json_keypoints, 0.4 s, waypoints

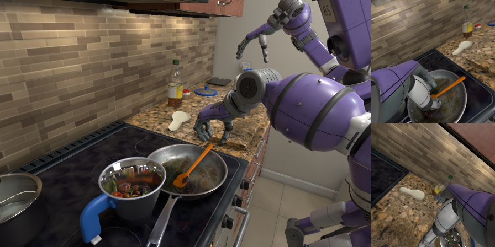R 444 -108 1257, 1 1 -100, 100 -9 1, 96, tips 15 -12 123, 21 106 124, 4 106 125, -13 107 122. L 417 330 1094, 1 -23 -97, -99 14 -5, 29, tips 15 -25 124, 21 -68 126, 4 -69 125, -12 -68 122. Camera 240 857 1389, 42 -80 -43, -88 -48 4
{"right": {"points": [443.2, -108.6, 1376.9, 386.3, -102.1, 1256.5, 501.7, -113.1, 1257.2], "thumb": [15.0, -12.0, 123.1], "index": [21.1, 105.6, 124.2], "middle": [4.0, 106.3, 125.3], "ring": [-12.5, 106.7, 121.6]}, "left": {"points": [415.1, 357.5, 1210.3, 392.9, 332.9, 1092.4, 440.9, 326.3, 1094.8], "thumb": [15.1, -24.6, 124.5], "index": [20.9, -67.9, 125.6], "middle": [4.1, -68.5, 125.4], "ring": [-12.4, -68.3, 121.7]}}

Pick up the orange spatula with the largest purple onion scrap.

{"right": {"points": [438.7, -130.2, 1377.5, 381.3, -123.9, 1257.4, 496.7, -135.3, 1257.6]}, "left": {"points": [471.1, 343.7, 1140.2, 459.4, 306.4, 1025.9, 487.5, 301.1, 1028.3], "thumb": [16.7, -43.4, 119.6], "index": [20.9, -56.4, 122.6], "middle": [4.1, -62.1, 123.9], "ring": [-12.5, -66.5, 121.7]}}
